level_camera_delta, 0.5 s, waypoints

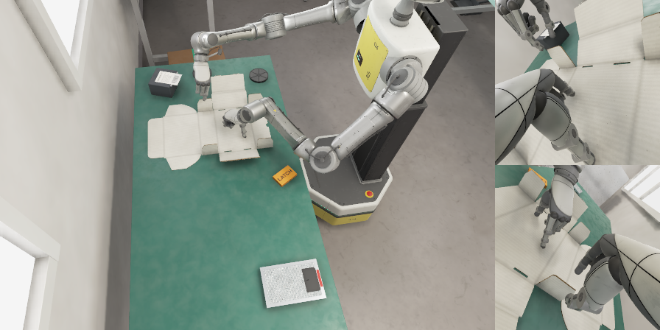R -188 1187 1150, -15 98 -12, 14 -10 -98, 24, tips 14 22 134, 17 77 135, 7 46 80, -11 44 71. L -45 1274 1024, -1 100 2, 80 2 -59, 74, tips 9 10 133, 16 -112 134, 7 -47 80, -11 -44 71. Base. Camera 1296, 1 84 54, 100 -1 0

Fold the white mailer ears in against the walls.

R498501498501500501496t500504500i499499500m500501500r500500501 L500522500500500500499t500499500i500500500m500500500r500500500 B500500500
